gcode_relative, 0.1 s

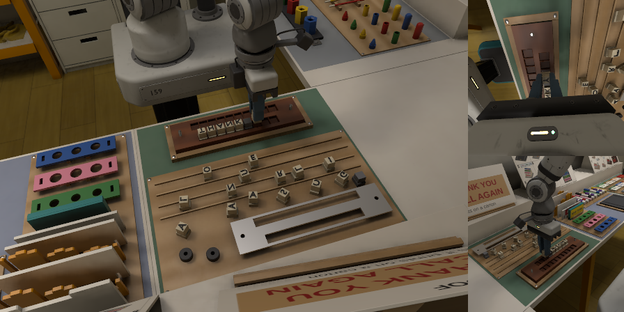R 399 147 855, 0 0 -100, 100 -1 0, 14. Camera 922 -12 1349, -64 13 -75, 27 96 -6

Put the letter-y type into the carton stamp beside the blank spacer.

G91 G1 X0.0 Y0.0 Z-3.2 A0.0 B0.0 C0.0 S0.0
